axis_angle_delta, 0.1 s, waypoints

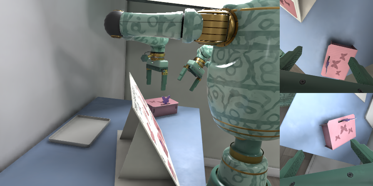R 449 -47 149, -2 58 -81, -2 81 58, 110. L 389 198 180, -2 0 -100, 100 1 -2, 110. Base. Camera -517 836 467, 82 -50 -29, -51 -86 5

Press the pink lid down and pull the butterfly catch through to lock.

done
